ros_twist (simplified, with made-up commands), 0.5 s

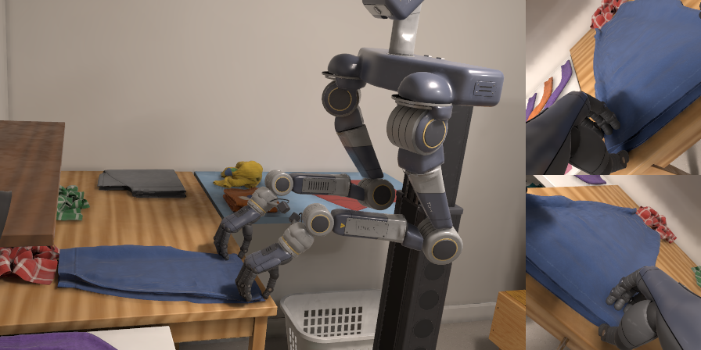R 383 -124 837, 7 1 -100, 98 16 7, 28, tips 15 24 125, 21 66 126, 4 66 125, -13 66 121, -28 68 109. L 378 101 837, 7 -1 -100, -99 12 -7, 31, tips 15 -21 124, 21 -67 125, 4 -67 125, -12 -66 122, -27 -69 109. Base. Camera 761 1333 1493, -28 -92 -27, -96 27 9

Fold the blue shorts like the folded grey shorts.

right_twist: {linear: {x: 0.013, y: 0.002, z: 0.000}, angular: {x: 0.00, y: 0.00, z: 0.00}}
right_gripper: {position: 0.009}
right_thumb: {thumb_x: 0.000, thumb_y: 0.011, thumb_z: 0.000}
right_index: {index_x: 0.000, index_y: -0.014, index_z: 0.000}
right_middle: {middle_x: 0.000, middle_y: -0.015, middle_z: 0.000}
right_ring: {ring_x: 0.000, ring_y: -0.016, ring_z: 0.000}
right_little: {little_x: 0.001, little_y: -0.019, little_z: 0.000}
left_twist: {linear: {x: 0.014, y: -0.001, z: 0.000}, angular: {x: 0.00, y: 0.00, z: 0.00}}
left_gripper: {position: 0.023}
left_thumb: {thumb_x: 0.001, thumb_y: 0.009, thumb_z: 0.000}
left_index: {index_x: 0.000, index_y: 0.014, index_z: 0.000}
left_middle: {middle_x: 0.000, middle_y: 0.014, middle_z: 0.000}
left_ring: {ring_x: 0.000, ring_y: 0.016, ring_z: 0.000}
left_little: {little_x: 0.000, little_y: 0.016, little_z: 0.000}
cmd_vel: {linear: {x: 0.000, y: 0.000}, angular: {z: 0.000}}
